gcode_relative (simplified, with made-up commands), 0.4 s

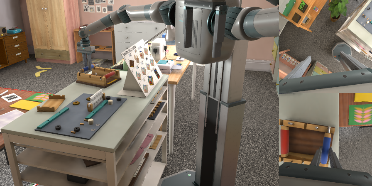R 385 -866 87, 0 0 -100, 55 -83 0, 29. L 384 418 496, 0 0 -100, 0 -100 0, 128. Base. Camera 923 1087 698, -41 -83 -38, -89 45 -2

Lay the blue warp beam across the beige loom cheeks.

T1 G91 G1 X0.6 Y-0.1 Z-8.7 A0.0 B0.0 C0.0 S0.0
